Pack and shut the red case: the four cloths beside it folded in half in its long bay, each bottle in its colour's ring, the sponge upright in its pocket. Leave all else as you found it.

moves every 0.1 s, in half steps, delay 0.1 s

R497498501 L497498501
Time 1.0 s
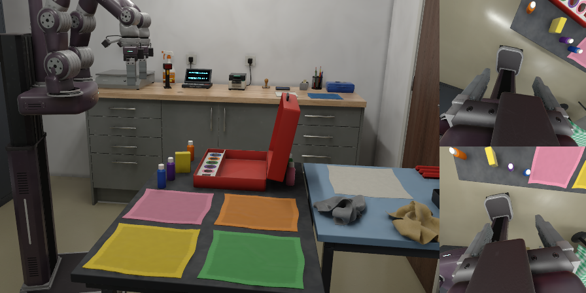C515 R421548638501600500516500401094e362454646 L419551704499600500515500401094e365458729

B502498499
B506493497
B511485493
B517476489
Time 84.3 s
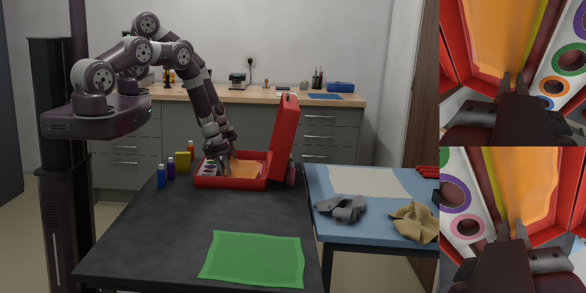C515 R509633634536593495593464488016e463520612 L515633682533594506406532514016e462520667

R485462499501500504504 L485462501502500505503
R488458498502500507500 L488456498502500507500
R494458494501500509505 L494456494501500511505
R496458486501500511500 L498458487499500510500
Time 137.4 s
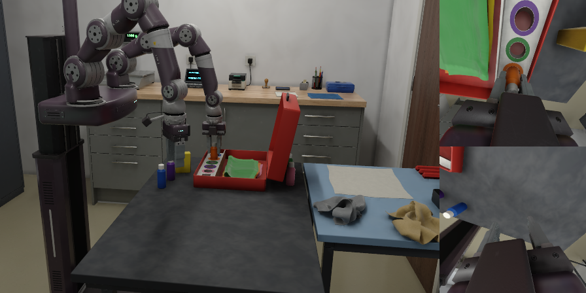C515 R467602570500600500546500411061e440481582 L495628682500600500401500513030e469506688

L497510501
hold
hold
hold
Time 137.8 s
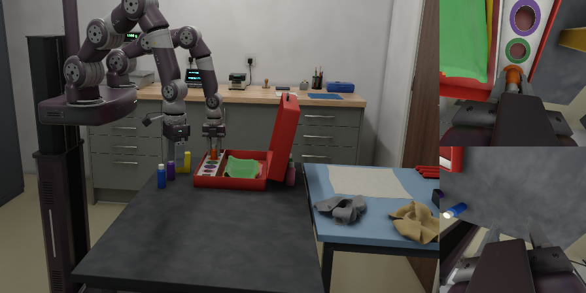C515 R467602570500600500546500411061e440481582 L495630682500600500401500513030e469507687

L497500501500500500512
hold
hold
hold
L499492502
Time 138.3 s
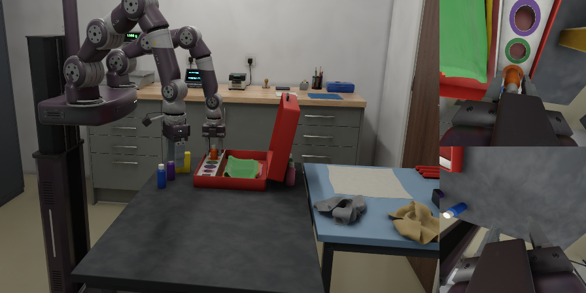C515 R467602570500600500546500411061e440481582 L495630682500600500401500513042e469507687

L497482501
L497468501
L497454501
L497446501
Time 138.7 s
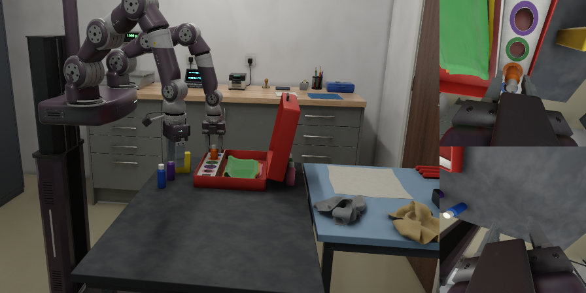C515 R467602570500600500546500411061e440481582 L495626682500600500401500513042e468504688

L497444501
L498450499499500502504
L497462501
L499476502
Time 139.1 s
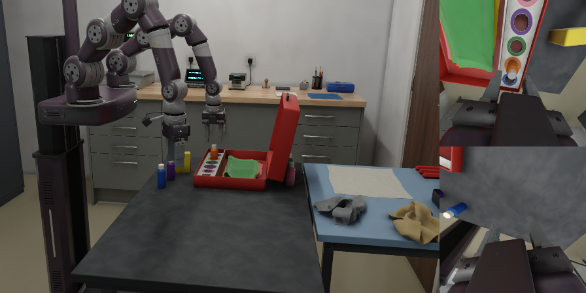C515 R467602570500600500546500411061e440481582 L495615682500600500401500513046e464496688

L499488502
hold
hold
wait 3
L493496496
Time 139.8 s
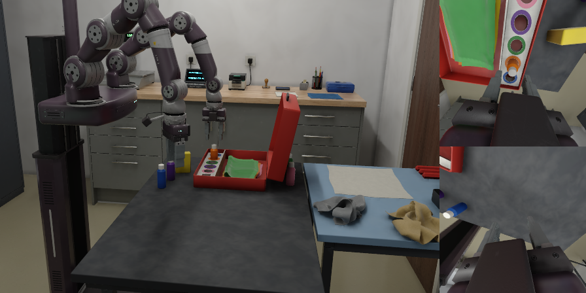C515 R467602570500600500546500411061e440481582 L495613682500600500401500513046e463493689

L485494488500500500503
L472490476
L463486466
L452482454
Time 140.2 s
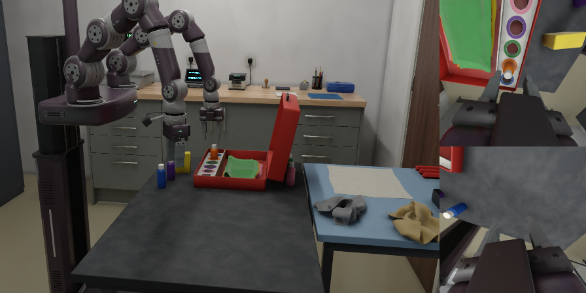C515 R467602570500600500546500411061e440481582 L491611677500600500401500513049e461491685

L443482444498500499505
L438486441
L438490441
L439492439
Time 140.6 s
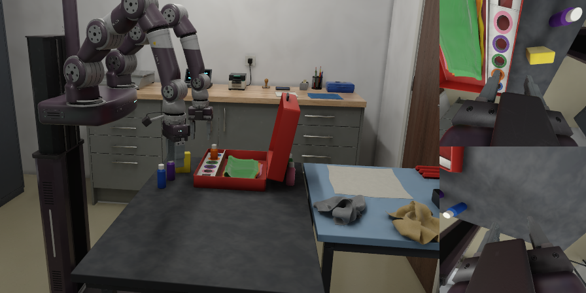C515 R466602570500600500546500411061e440481582 L480609667501600500401501513054e455487679

L439496437
L439498437
L441500437499500502503
L441504437
